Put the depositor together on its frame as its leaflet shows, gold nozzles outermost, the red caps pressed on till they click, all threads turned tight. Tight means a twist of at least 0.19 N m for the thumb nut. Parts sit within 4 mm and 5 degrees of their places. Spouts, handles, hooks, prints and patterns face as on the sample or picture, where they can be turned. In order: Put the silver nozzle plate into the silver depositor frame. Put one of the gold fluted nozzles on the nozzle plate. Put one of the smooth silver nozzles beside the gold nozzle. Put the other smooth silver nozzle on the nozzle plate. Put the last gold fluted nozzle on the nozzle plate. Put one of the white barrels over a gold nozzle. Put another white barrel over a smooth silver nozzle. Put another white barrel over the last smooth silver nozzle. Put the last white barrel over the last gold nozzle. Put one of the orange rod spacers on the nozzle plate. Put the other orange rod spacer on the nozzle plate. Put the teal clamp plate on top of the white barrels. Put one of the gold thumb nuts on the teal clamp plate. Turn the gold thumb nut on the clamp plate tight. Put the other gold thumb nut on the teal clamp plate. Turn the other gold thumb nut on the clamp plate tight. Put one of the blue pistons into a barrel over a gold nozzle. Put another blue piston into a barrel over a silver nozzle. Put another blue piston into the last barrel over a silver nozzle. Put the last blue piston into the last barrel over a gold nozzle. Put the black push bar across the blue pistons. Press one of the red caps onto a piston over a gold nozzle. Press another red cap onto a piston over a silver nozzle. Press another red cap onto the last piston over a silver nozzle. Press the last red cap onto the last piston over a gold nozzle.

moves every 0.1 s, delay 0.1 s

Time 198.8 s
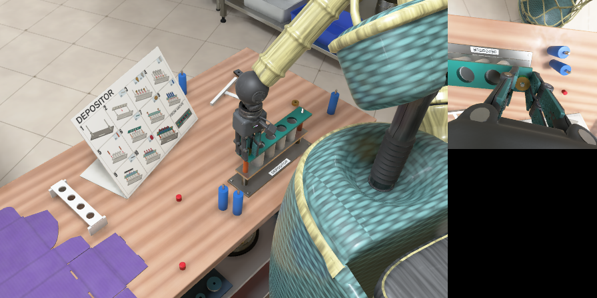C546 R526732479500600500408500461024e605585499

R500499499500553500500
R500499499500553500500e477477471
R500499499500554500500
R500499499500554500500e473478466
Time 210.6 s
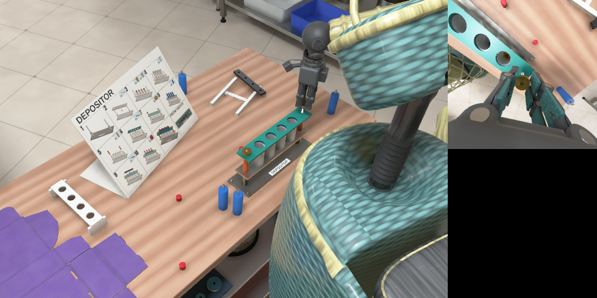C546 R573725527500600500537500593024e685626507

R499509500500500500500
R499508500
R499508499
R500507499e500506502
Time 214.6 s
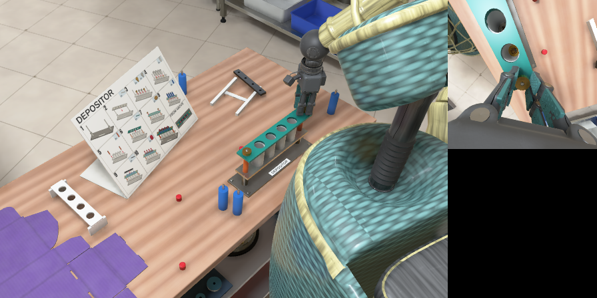C546 R573731527500600500501500600024e649584496

R499502499500505500500
hold
R499502499500501500512
hold
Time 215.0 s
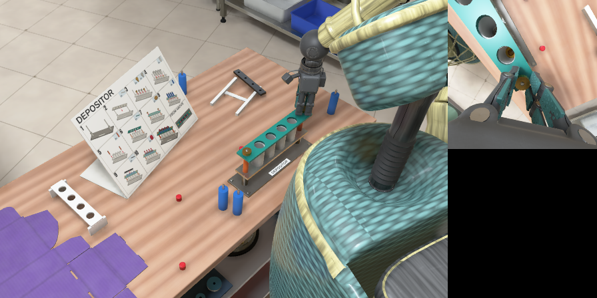C546 R573731527500600500506500600025e647583496

hold
hold
hold
R500500500500486500500e512508504
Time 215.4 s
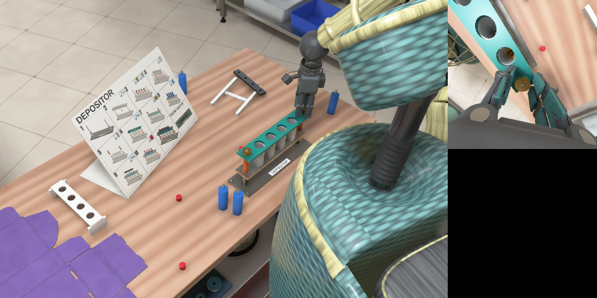C546 R573731527500600500506500600036e647583496

R500500500500464500500e525518509
R501500500500450500500e530523511
R501500500500447500500e528524511
R499500500500447500500e525523510
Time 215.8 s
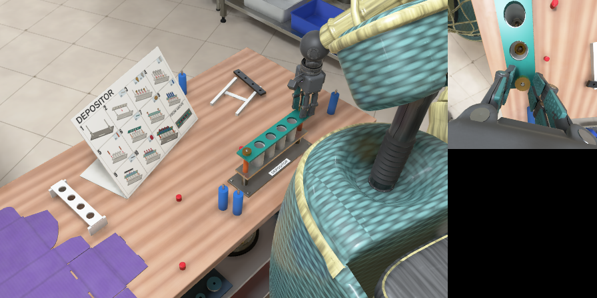C546 R573731527500600500445500583036e658592500

R498500499500446500500e522523509
R499500499500447500500e520522508
R500500500500447500500
R500500500500447500500e516519506
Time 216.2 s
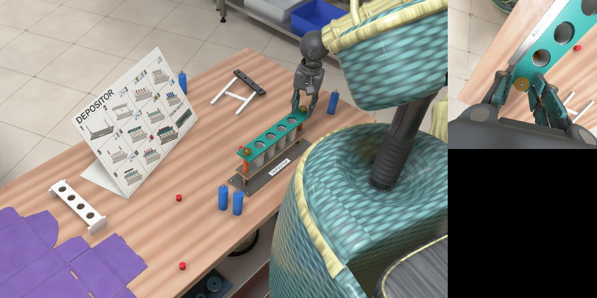C546 R573731527500600500402500518036e667601503

R499500500500447500500
R500500499500447500500e513518505
R500500500500446500500e512517505
R500500500500447500500e511516504
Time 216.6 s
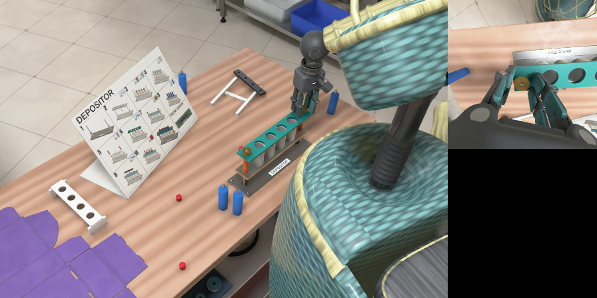C546 R573731527500600499419500441036e673609505

R499500500500449500500e508515504
R499500499501449499500
R500499499501449500500e508512502
R500500499500449500500
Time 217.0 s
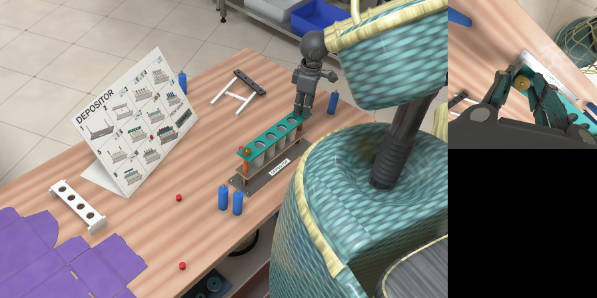C546 R573731527500600500484500401036e676614506

R500500500500450500500e507513503
R499500500500449499500
R499500499500449499500e505512503
R499499499500449500500
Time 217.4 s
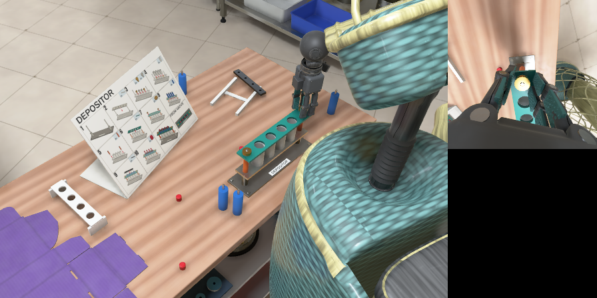C546 R573731527500600500557500418036e679619508

R501499500500449500500
R500500500500449500500e504510502
R499500499500450500500
R500500500500450500500e504509501
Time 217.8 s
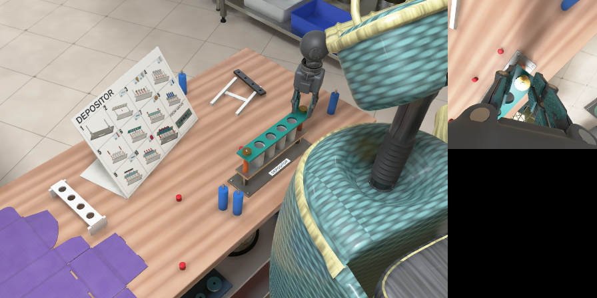C546 R573731527500600500598500479036e681623508

R500500500500449500500
R499500499500449500500e503508502
R499499499500449499500
R500499500500449499500e504507501
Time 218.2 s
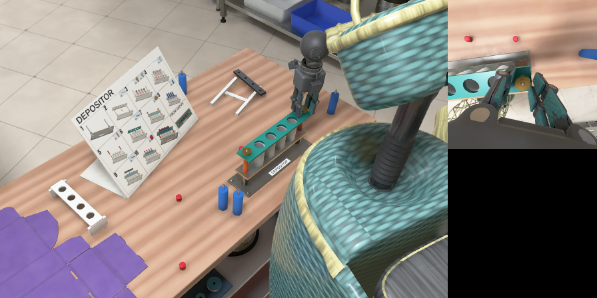C546 R573731527500600500585500553036e682626509

R500500500500449500500
R500500500500450500500e504509501
R499499500500465500500
R499500499500485500500
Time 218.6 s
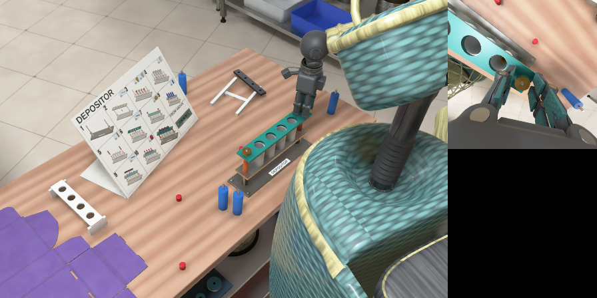C546 R573731527500600500532500595036e684629509

hold
R500500499500500500464
hold
hold
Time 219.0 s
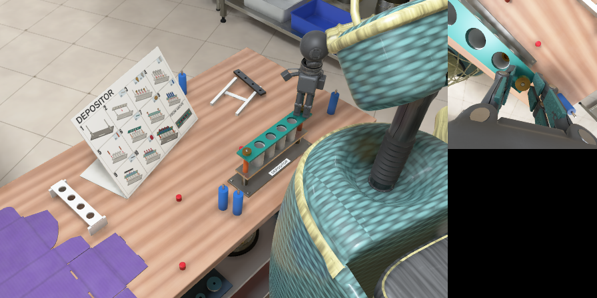C546 R573731527500600500530500595025e684629509

hold
hold
hold
R499500499500521500500
R499500499500543500500e497495500
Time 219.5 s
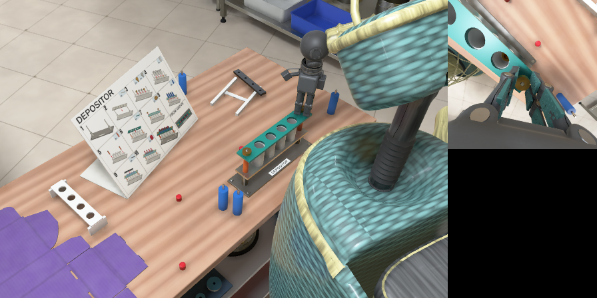C546 R573731527500600500533500594024e683628509

R499500499500551500500
R499500499500551500500e497494499
R499500499500551500500
R499500499500551500500e498494499
